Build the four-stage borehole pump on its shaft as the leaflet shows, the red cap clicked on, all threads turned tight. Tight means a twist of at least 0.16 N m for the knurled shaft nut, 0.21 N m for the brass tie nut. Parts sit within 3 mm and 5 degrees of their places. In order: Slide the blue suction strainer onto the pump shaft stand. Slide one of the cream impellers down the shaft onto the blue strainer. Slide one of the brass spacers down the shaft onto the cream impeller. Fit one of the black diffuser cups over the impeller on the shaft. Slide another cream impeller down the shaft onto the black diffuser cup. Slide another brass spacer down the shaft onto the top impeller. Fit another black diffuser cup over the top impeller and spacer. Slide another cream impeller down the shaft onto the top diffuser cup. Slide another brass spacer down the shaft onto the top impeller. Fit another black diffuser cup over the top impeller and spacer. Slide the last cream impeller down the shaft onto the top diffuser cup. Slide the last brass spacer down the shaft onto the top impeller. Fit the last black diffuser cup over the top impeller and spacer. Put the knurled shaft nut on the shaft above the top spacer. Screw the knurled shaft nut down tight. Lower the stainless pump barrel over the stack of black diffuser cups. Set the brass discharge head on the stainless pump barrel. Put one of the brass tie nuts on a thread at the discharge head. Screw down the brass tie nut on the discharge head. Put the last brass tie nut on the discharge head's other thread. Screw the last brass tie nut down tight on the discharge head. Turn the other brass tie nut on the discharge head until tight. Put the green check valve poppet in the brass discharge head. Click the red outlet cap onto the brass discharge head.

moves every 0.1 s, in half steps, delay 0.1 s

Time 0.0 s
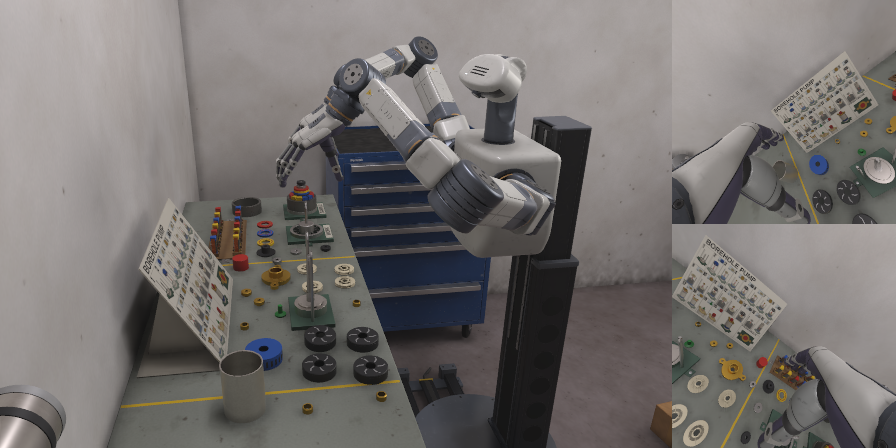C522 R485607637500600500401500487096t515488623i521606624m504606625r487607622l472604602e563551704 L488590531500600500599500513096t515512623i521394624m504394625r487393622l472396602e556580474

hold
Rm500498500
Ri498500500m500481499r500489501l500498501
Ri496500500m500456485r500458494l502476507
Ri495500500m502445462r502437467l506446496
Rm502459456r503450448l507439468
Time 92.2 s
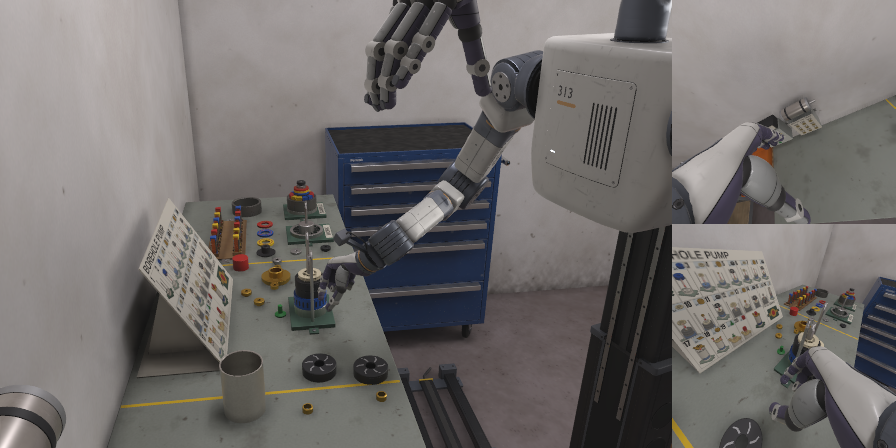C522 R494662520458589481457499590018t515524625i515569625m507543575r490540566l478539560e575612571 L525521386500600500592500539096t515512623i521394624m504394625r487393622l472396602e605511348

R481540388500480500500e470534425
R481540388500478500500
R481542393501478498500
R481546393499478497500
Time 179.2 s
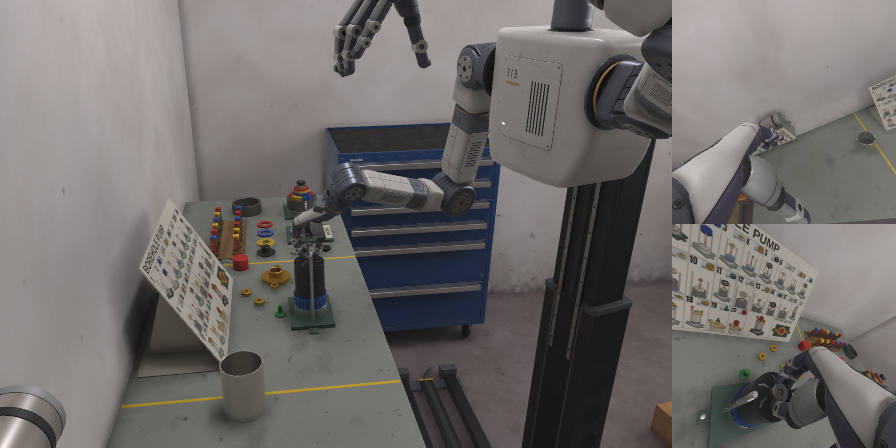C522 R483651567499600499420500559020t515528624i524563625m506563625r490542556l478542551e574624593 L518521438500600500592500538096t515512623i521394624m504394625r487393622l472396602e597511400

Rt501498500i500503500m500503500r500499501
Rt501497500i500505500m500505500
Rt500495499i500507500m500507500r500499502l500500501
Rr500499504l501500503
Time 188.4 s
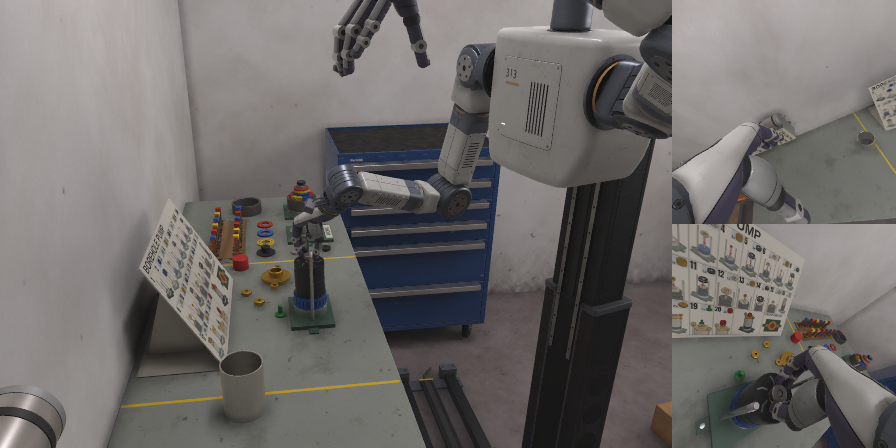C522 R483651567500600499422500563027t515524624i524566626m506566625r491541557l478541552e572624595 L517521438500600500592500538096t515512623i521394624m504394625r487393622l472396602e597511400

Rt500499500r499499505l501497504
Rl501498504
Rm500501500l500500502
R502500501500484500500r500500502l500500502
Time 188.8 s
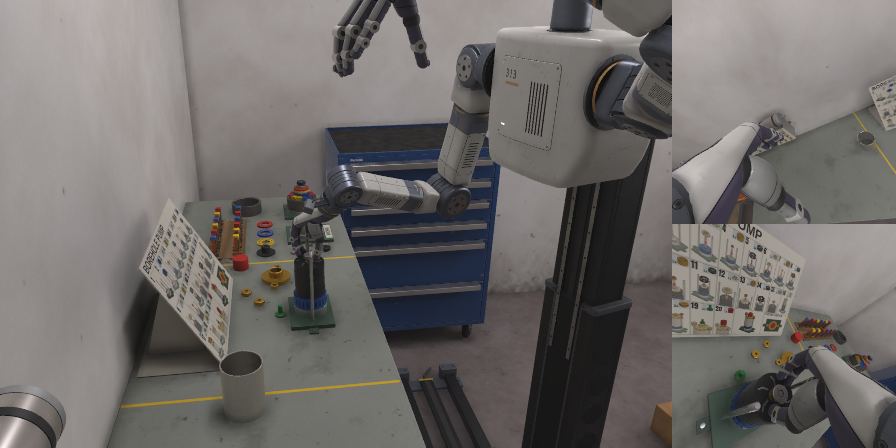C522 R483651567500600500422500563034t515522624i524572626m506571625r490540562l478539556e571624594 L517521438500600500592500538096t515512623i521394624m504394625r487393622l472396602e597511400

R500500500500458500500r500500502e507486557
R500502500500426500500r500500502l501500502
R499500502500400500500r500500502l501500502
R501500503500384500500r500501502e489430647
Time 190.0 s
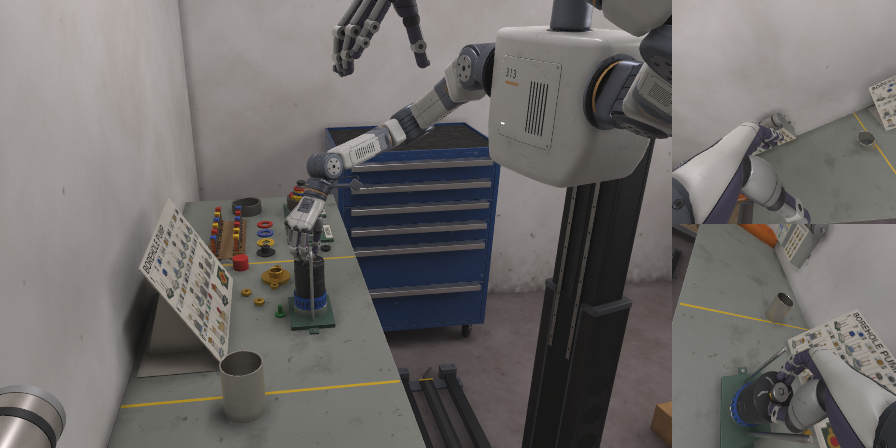C522 R483652567500600501463501407034t515522624i524572626m506571625r490540566l479539559e549587641 L517521438500600500592500538096t515512623i521394624m504394625r487393622l472396602e597511400

R500498500498392499500t500505500i500494500m500495500
R501500498498386499500
R499500497500388500500t500505500i500494500m500495500
R502500496500402500500t500504500i500494500m500501500
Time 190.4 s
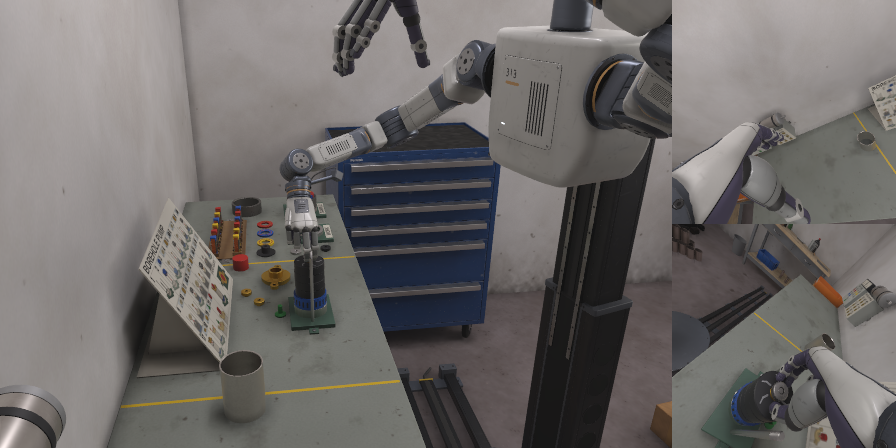C522 R483651568500600500536500407025t515526624i524567626m506566625r490540566l479539559e537590629 L517521438500600500592500538096t515512623i521394624m504394625r487393622l472396602e597511400

R501498498500430500500t500504500i500499500m500501500
R501498503503466499500t500504500
R499500502503500499500t500502499i499496499m500498500
R500500500500534500500t500506498i499493498m500496499r500500498l500500499
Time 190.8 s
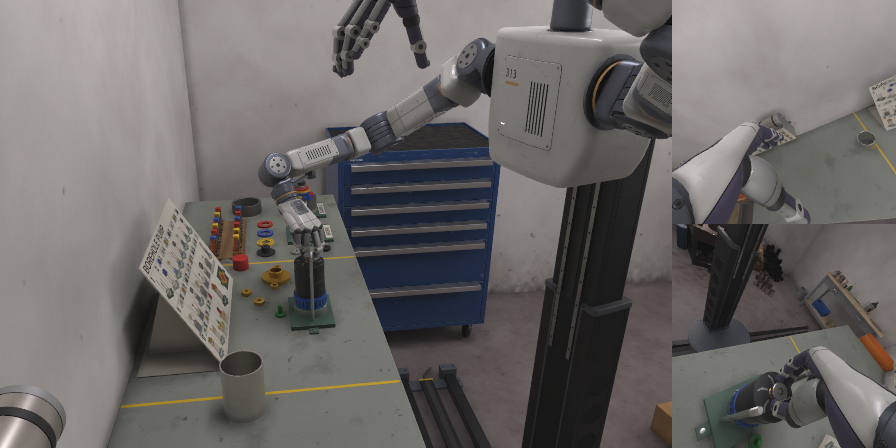C522 R483651567500600500570500428022t515529625i524566626m506567625r490540566l479539559e531590623 L517521438500600500592500538096t515512623i521394624m504394625r487393622l472396602e597511400

R500500500500564500500t501510497i499491498m500494498r500500497l500500497
R499500502500592500500r500500497
R499500502500610500500t502510497r500500497l501500497
R498500499499616502500r500500497
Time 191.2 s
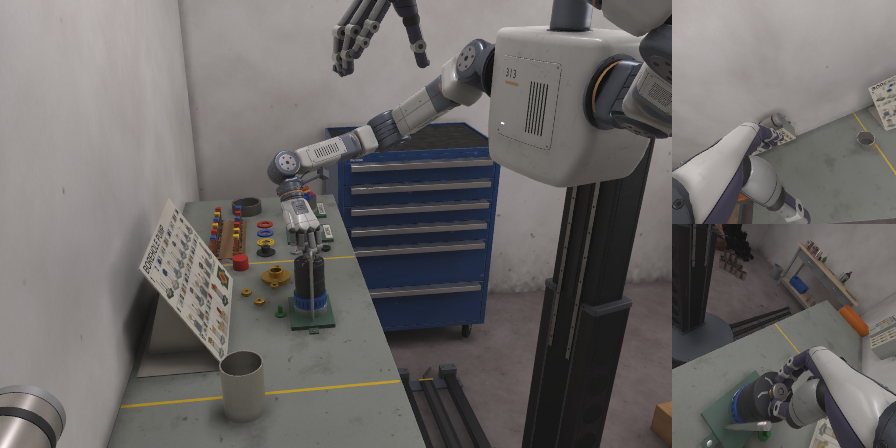C522 R483651567500600500528500404019t514530624i524564626m507564625r490540563l479539557e542589634 L517521438500600500592500538096t515512623i521394624m504394625r487393622l472396602e597511400

R498500499500612500500i498492498r500500497l501501498e569492552
R498500499500606500500r500500497l500500498e573518528
R498500499500600500500t502509498l500500498e571536507
R498500499500600500500t502510498r500501497l500500498
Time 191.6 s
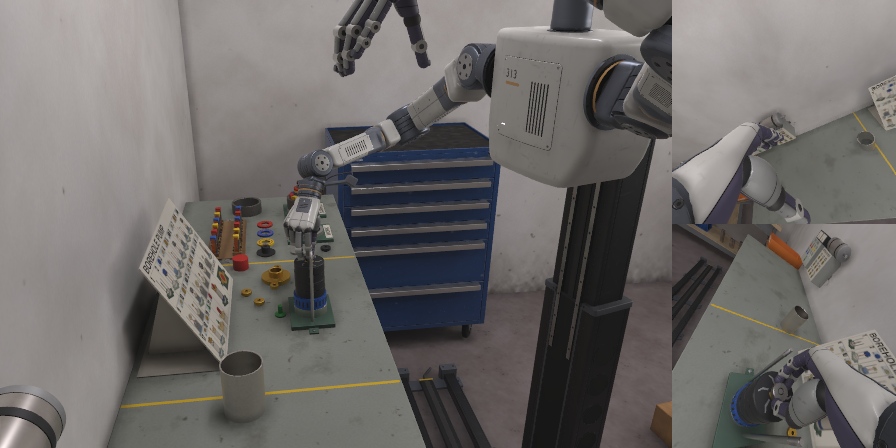C522 R483652567501600500454500411019t515530624i524564626m506564624r490540560l479540554e556591641 L517521438500600500592500538096t515512623i521394624m504394625r487393622l472396602e597511400

R498500499502602501500l500501498e571576458
R498500499502608501500t502508498i499494498m500499499r500501498
R498500499502616501500t502510497r500501498l500501499
R497500501502622501500t502511497i499494498m500498499l500501499
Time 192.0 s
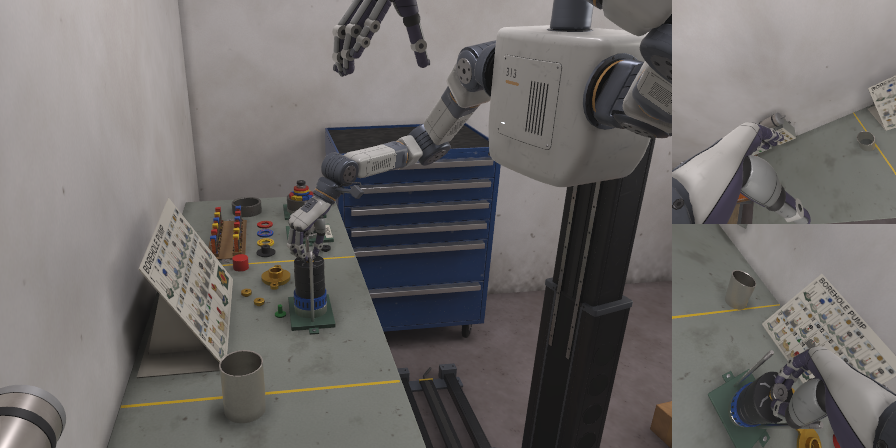C522 R483651567500600499407500463019t515529624i524563626m506563624r490541557l479540552e570609628 L517521438500600500592500538096t515512623i521394624m504394625r487393622l472396602e597511400

R497500501502624501500t502512497i499493498r499501499
R498500499502616501500r499502499
R498500499503598499500t502511497m500498500
R498500499503572499500t502508498i499496499m500499500r500501500
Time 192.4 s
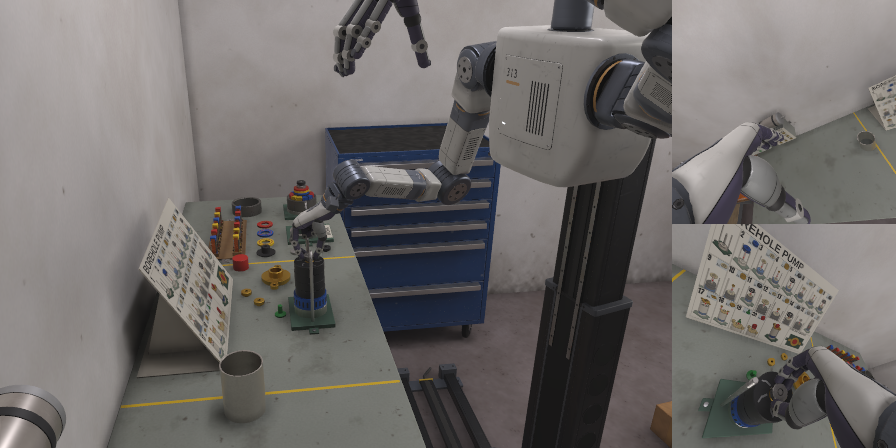C522 R483652567499600499410500543019t515529624i525563626m506563624r490543556l478541551e574623600 L518521438500600500592500538096t515512623i521394624m504394625r487393622l472396602e597511400

R498500499503538499500t501502500i500499500m500499500r500499500
Rt500499500i500502500m500502500
R498500499t500497500i500504500m500504500r500499500
Rt501495500i500509500m500507500r500499501l500500501
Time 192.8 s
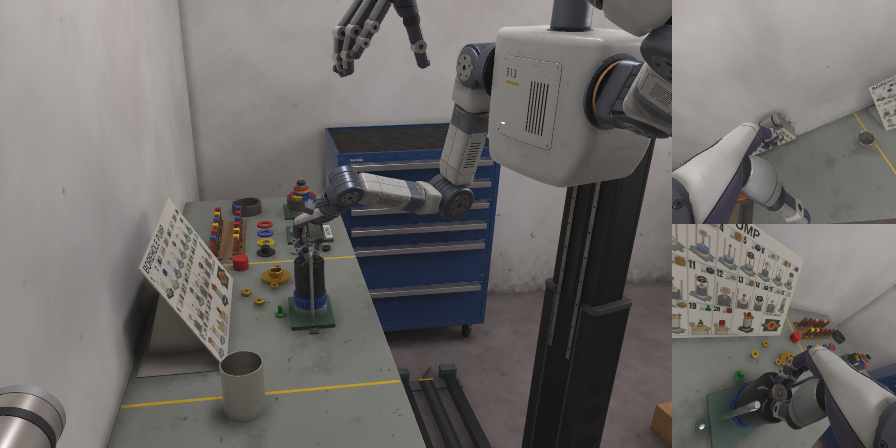C522 R483651567499600500423499564022t514527625i525564626m506564624r490542556l478541551e573624593 L517521438500600500592500538096t515512623i521394624m504394625r487393622l472396602e597511400

Rt501495500i499507500r500499504l500499504
Rm500504501l500499503
Rt500499500r500499507l501498505
Rl500500503
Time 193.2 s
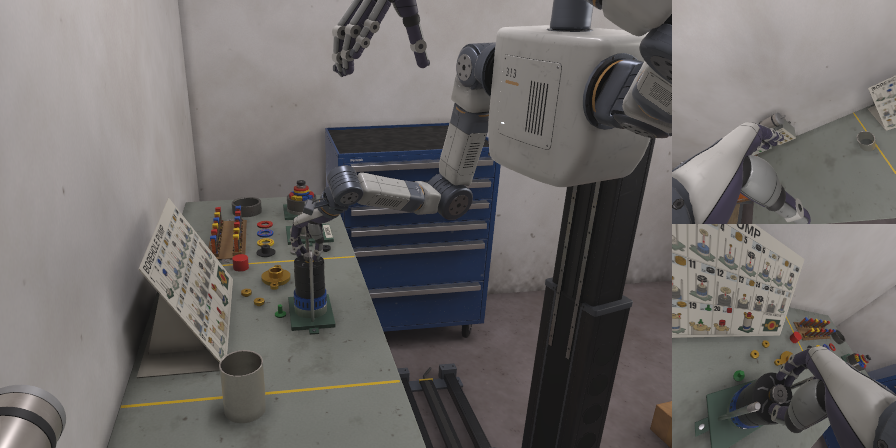C522 R483651567500600500423500563034t515522624i524571626m506570625r490541560l478540554e572624593 L517521438500600500592500538096t515512623i521394624m504394625r487393622l472396602e597511400

R500500500498490499500r500500504l500500503
R500500500498468499500r500500502l500500502e503492545
R499500502500442500500r500500502
R499500502500412500500l501500501
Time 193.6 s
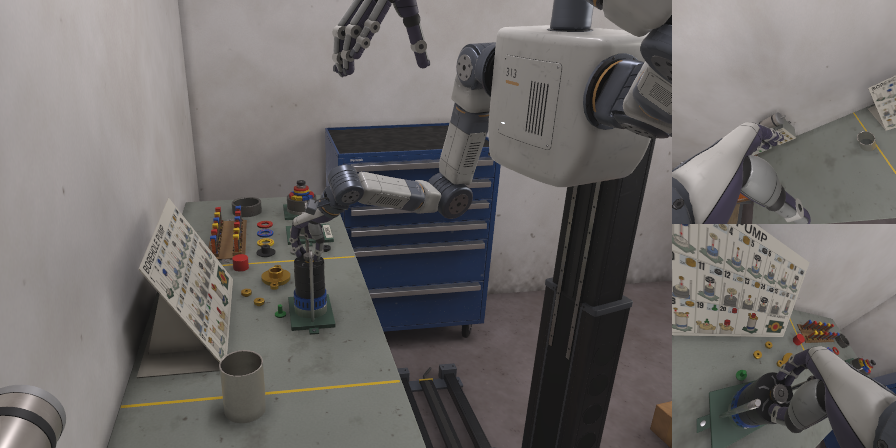C522 R483651567500600500415500552034t515522624i524572626m506571625r490540565l478540558e573623601 L517521438500600500592500538096t515512623i521394624m504394625r487393622l472396602e597511400

R502500501500390500500l501500501
R502500501500382500500e478420649
R502500501498380499500
R500500500498384499500
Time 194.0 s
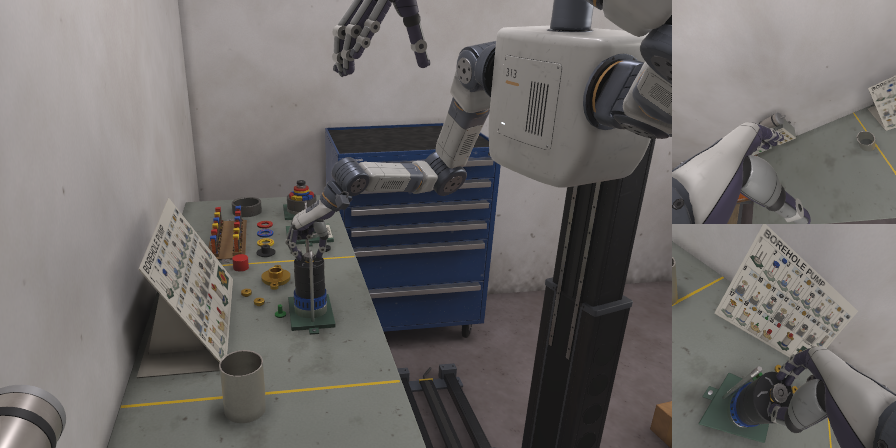C522 R483652567500600501402500480034t515522624i524572626m506571625r490540566l479540559e569608628 L518521438500600500592500538096t515512623i521394624m504394625r487393622l472396602e597511400

R498500499498390499500
R497498501498396499500e422404559
R497498503498402499500
R499498502498404499500
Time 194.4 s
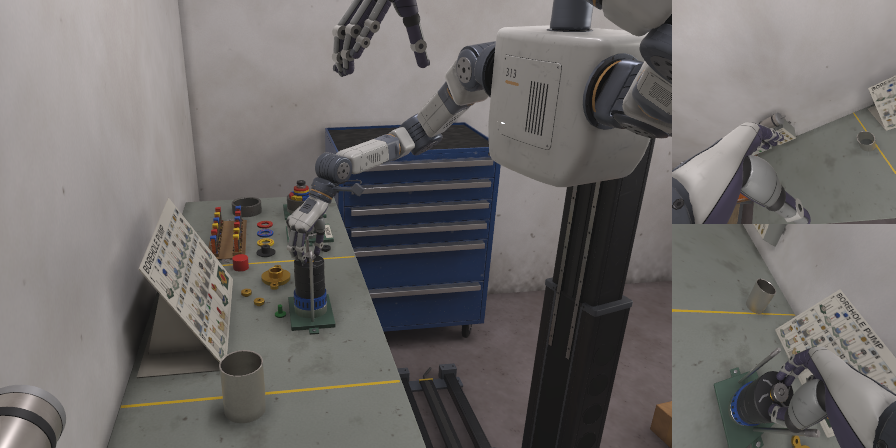C522 R483652567500600501442501419034t515522624i524572626m506571625r490540566l479540559e554590641 L517521438500600500592500538096t515512623i521394624m504394625r487393622l472396602e597511400

R497498501498398499500
R498498499496394498500
R499500497496388498500
R501500498498384499500t500506500i500494500m500495500
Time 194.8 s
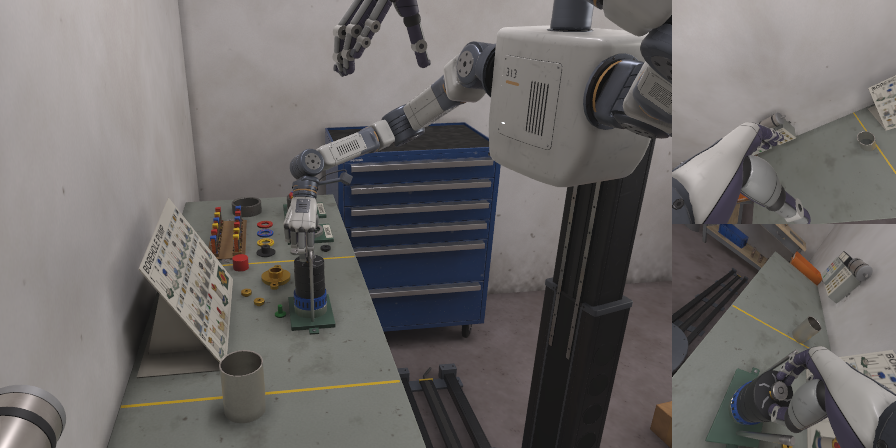C522 R483652568500600500509500400034t515522624i524572626m506571625r490540566l479540559e542590634 L517521438500600500592500538096t515512623i521394624m504394625r487393622l472396602e597511400

R502500496501380498500
R504498495501384498500i500494500m501501500
R501496498502402501500t500505500i500494500
R500498500502430501500t500504500i500499500
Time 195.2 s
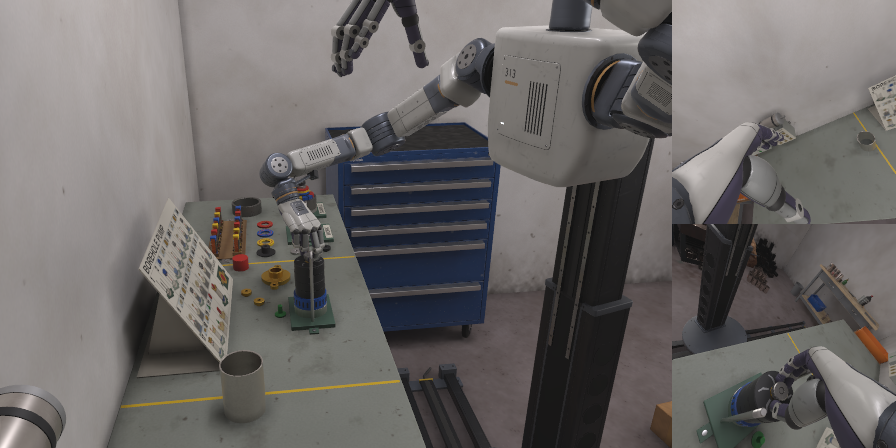C522 R483651567500600499578499437024t515527625i524566626m506567625r490540566l479540559e528590619 L517521438500600500592500538096t515512623i521394624m504394625r487393622l472396602e597511400

R499502502502464501500t500505500
R499502502501496498500t500503499i499496499m500498500r500500499
R500502500501528498500t500507498i499493498m500496499r500500497l500500498
R501500498500558500500t501510497i499491498m499494499
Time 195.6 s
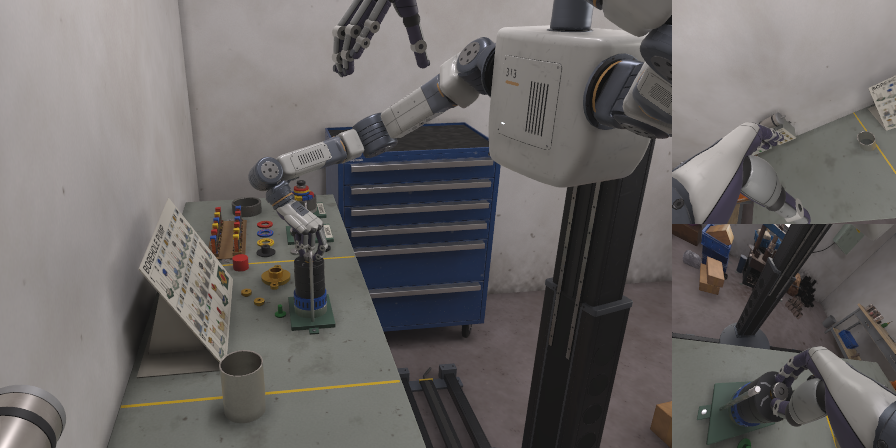C522 R483651567500600500588500453021t515530625i524565626m507567625r490540566l479540559e527590617 L517521438500600500592500538096t515512623i521394624m504394625r487393622l472396602e597511400

R501500498502588501500r500500497l501500497
R500500500500608500500t501511497i499492498r500500497
R500500500500618500500t501508497i499494498m500498499r500500497l501501498e574492582
R500500500499618502500t501508498r500500497l500500498
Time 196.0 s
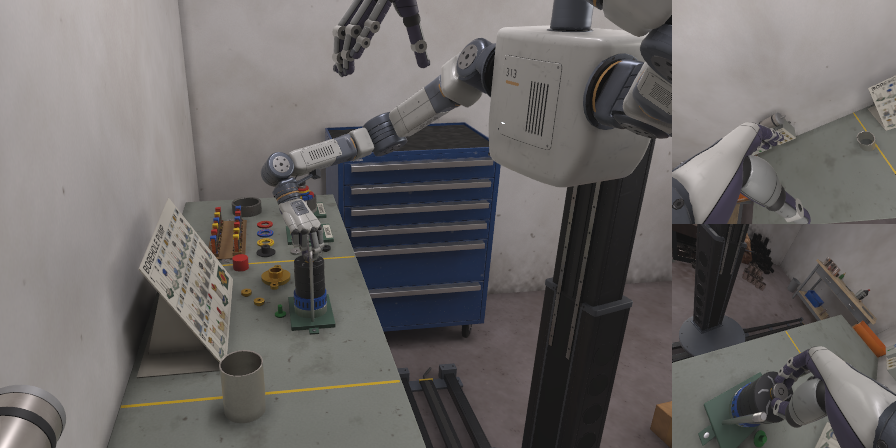C522 R483652567500600500544500410019t515531624i524563626m506565625r490540562l479540556e539591631 L517521438500600500592500538096t515512623i521394624m504394625r487393622l472396602e597511400

R496500498499614502500r500500497l500500498
R496500498500608500500t503509498i498493498m500496498l500500498e565488548
R497500497500604500500t502507498i498494498m500497499r500501497l500501498e577528519
R497500497499604502500l500501498e590568487
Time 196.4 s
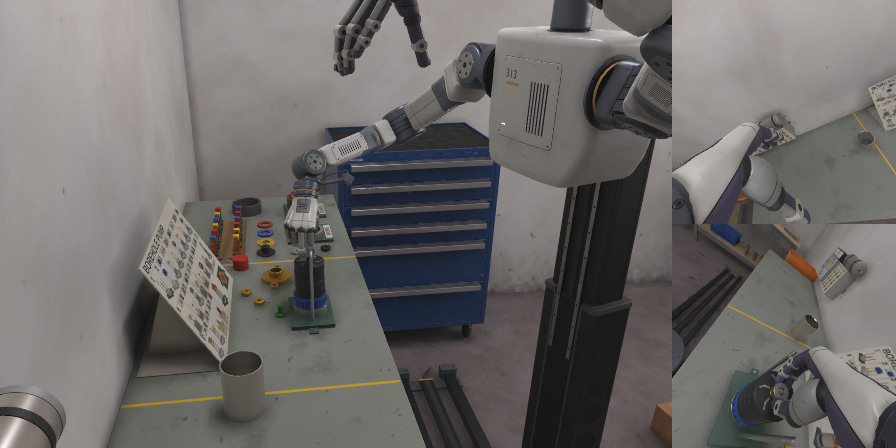C522 R484652567501600501469501405019t515530624i524563625m506565625r490540559l479540553e553590640 L518521438500600500592500538096t515512623i521394624m504394625r487393622l472396602e597511400

R498500499499608502500t501509498i499494499e592590460
R497500501500612500500t502511497r500501499l500501499
R496500500500616500500t502512497i499493498
R496500500502620501500m500497499r499501499
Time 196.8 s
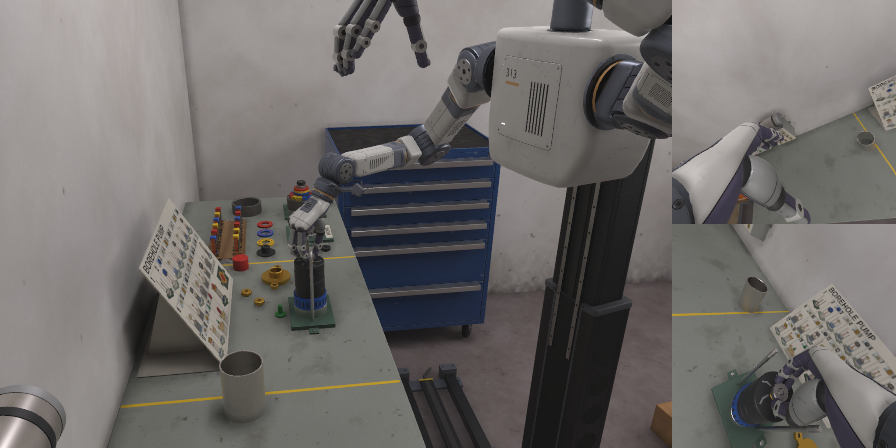C522 R484652567500600499412500452019t513530624i525563626m506565625r490541557l478541551e570608629 L518521438500600500592500538096t515512623i521394624m504394625r487393622l472396602e597511400

R496500498502622501500t505511497m500497499r499501499
R497500497503622499500t507511497i498493498r500502499
R500500496501610498500t510512498
R500500489501590498500t511512497e480528390
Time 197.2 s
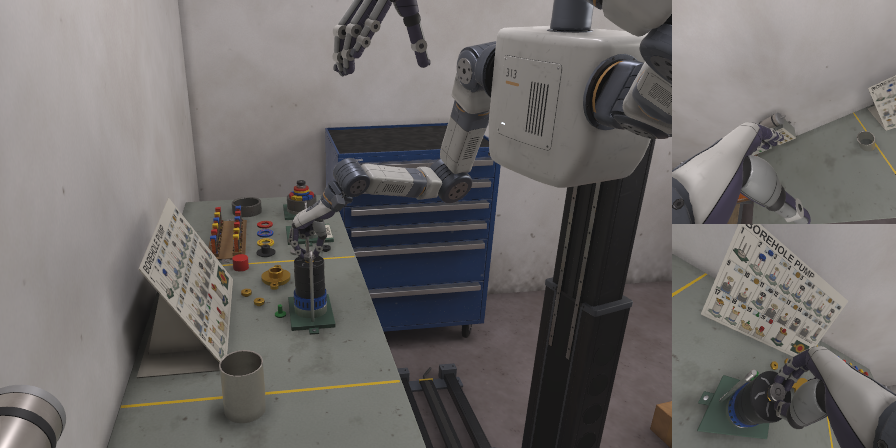C522 R483652569500600500405500532016t509530624i524562625m506561623r490543556l478542551e576623601 L518521439500600500592500538096t515512623i521394624m504394625r487393622l472396602e597511400

R498500488503560499500t506506499i499497499r499500500e469508444
R495500491503528499500t499500500i500499500r500499500e475500483
Rt500497500i500502500m500503500r500499500
Rt501496500i500504500m500505500
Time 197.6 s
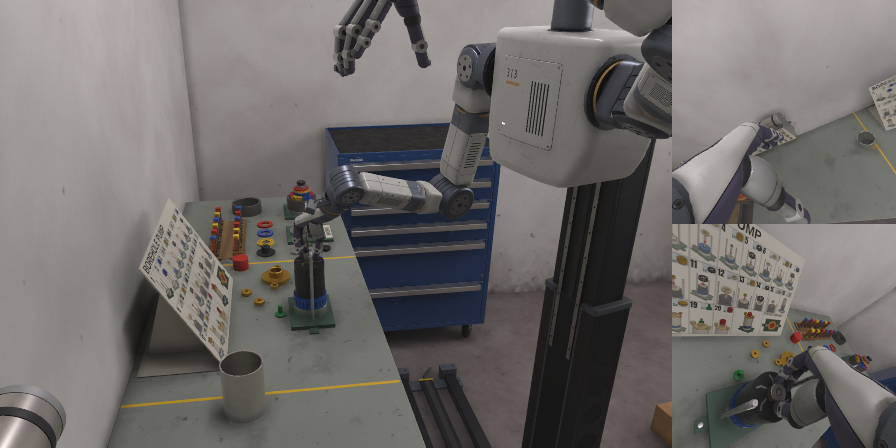C522 R483651568499600500422499563018t507529624i524563626m506561623r490543556l478542551e573624594 L517521438500600500592500538096t515512623i521394624m504394625r487393622l472396602e597511400

Rt504493500i500509500m500508501r500499502l500499501
Rt507494500i500507500r500497503l500500503
Rt507495500m500504501r500499506l500499504
Rt504499501m500502501r500499504
